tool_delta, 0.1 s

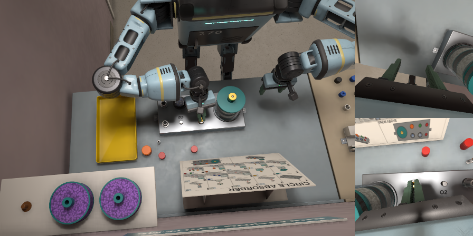R 74 1047 334, 11 90 -41, -97 0 -25, 5. L 354 1002 435, 0 100 0, -99 0 -12, 65. Base. Camera 1133, -2 95 31, 100 2 0

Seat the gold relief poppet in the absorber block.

R498500505500500500495 L500500500 B500500500
